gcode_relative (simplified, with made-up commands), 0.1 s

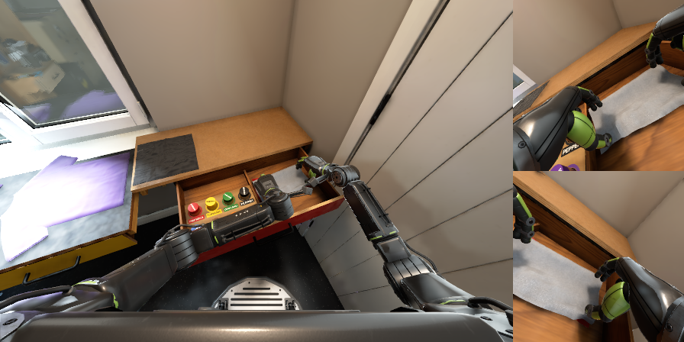R 578 -208 61, 24 16 -96, 89 34 29, 56, tips 15 11 124, 24 82 125, 6 83 125, -10 40 66, -22 39 60. L 494 -53 60, 31 -3 -95, -90 -34 -28, 56, tips 15 -11 124, 24 -82 125, 7 -82 125, -10 -40 66, -22 -39 59. Base. Head 0 50. Camera 99 -2 653, 64 0 -77, 0 -100 0

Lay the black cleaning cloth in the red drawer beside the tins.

T1 G91 G1 X-0.6 Y0.3 Z8.5 A0.0 B0.0 C0.0 S56.9
T2 G91 G1 X-0.5 Y0.1 Z8.9
